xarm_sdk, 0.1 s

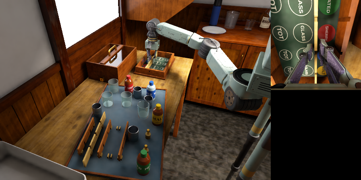R 815 -274 39, 0 1 -100, 98 20 0, 18. Base. Camera 251 775 665, 45 -67 -59, -83 -55 -1
arm.set_servo_cartesian([815.1, -273.8, 38.7, 179.9, -0.4, 101.8])
arm.set_gripper_position(127)
base.move(0.0, 0.0, 0.0)

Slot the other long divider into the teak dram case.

arm.set_servo_cartesian([815.1, -273.8, 42.3, 179.9, -0.4, 101.8])
